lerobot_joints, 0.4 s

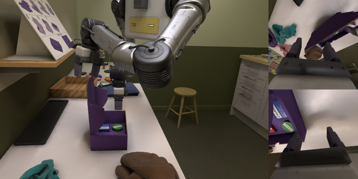R joints -25 10 -38 125 -8 -97 71, 171 -75 90, 3 2 -100, -56 -83 -3, 76. L joints 57 22 -76 123 54 -101 5, 387 15 310, 16 -9 -98, -98 -9 -15, 66. Torso joints 492. Base. Camera 703 710 507, -60 -73 -33, -78 62 4
{"right_j1.pos": -24.6, "right_j2.pos": 9.8, "right_j3.pos": -37.9, "right_j4.pos": 124.6, "right_j5.pos": -7.6, "right_j6.pos": -97.2, "right_j7.pos": 71.3, "right_grip.pos": 81, "left_j1.pos": 57.1, "left_j2.pos": 22.4, "left_j3.pos": -75.6, "left_j4.pos": 122.6, "left_j5.pos": 54.5, "left_j6.pos": -101.0, "left_j7.pos": 5.1, "left_grip.pos": 70, "t1.pos": 491.7, "forward.pos": 0.0, "left.pos": 0.0, "turn_left.pos": 0.0}

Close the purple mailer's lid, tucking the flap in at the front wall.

{"right_j1.pos": -24.7, "right_j2.pos": 9.9, "right_j3.pos": -37.7, "right_j4.pos": 122.9, "right_j5.pos": -7.3, "right_j6.pos": -95.5, "right_j7.pos": 71.4, "right_grip.pos": 81, "left_j1.pos": 58.0, "left_j2.pos": 18.5, "left_j3.pos": -76.1, "left_j4.pos": 117.3, "left_j5.pos": 54.2, "left_j6.pos": -99.6, "left_j7.pos": 3.7, "left_grip.pos": 70, "t1.pos": 491.8, "forward.pos": 0.1, "left.pos": 0.0, "turn_left.pos": 0.0}
